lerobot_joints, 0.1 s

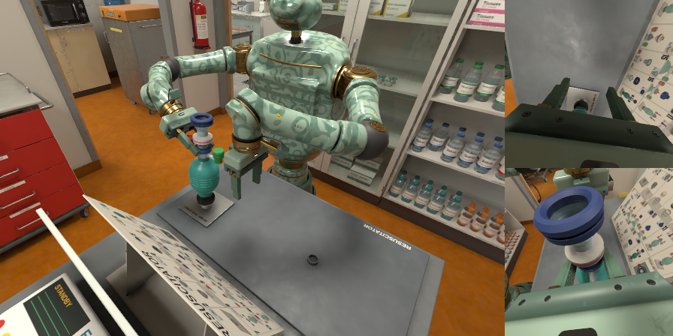R joints 96 34 -86 89 -64 54 -71, 546 7 240, 1 86 -51, 100 3 8, 45. L joints 93 31 -70 86 133 -135 14, 551 174 193, 0 0 -100, 100 1 0, 69. Torso joints 288. Base. Camera 925 489 625, -62 -49 -61, -63 77 2
{"right_j1.pos": 96.4, "right_j2.pos": 33.7, "right_j3.pos": -85.9, "right_j4.pos": 88.6, "right_j5.pos": -64.4, "right_j6.pos": 54.1, "right_j7.pos": -71.0, "right_grip.pos": 41, "left_j1.pos": 92.5, "left_j2.pos": 30.9, "left_j3.pos": -69.6, "left_j4.pos": 86.1, "left_j5.pos": 132.9, "left_j6.pos": -135.1, "left_j7.pos": 14.1, "left_grip.pos": 62, "t1.pos": 288.4, "forward.pos": 0.0, "left.pos": 0.0, "turn_left.pos": 0.0}

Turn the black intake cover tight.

{"right_j1.pos": 96.3, "right_j2.pos": 33.2, "right_j3.pos": -85.8, "right_j4.pos": 87.3, "right_j5.pos": -64.0, "right_j6.pos": 55.2, "right_j7.pos": -71.7, "right_grip.pos": 35, "left_j1.pos": 92.5, "left_j2.pos": 30.9, "left_j3.pos": -69.6, "left_j4.pos": 86.1, "left_j5.pos": 132.8, "left_j6.pos": -135.1, "left_j7.pos": 14.1, "left_grip.pos": 62, "t1.pos": 288.4, "forward.pos": 0.0, "left.pos": 0.1, "turn_left.pos": 0.0}
